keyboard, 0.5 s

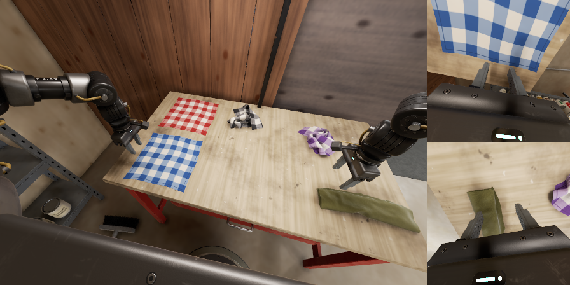R 453 522 276, 0 100 1, 16 -1 99, 70. L -340 557 435, 0 100 0, -23 0 -97, 41. Base. Camera 1446, 0 77 64, 100 0 0

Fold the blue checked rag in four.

R> a4 w5 L> d40 w22 e4 B 0 0 4.4
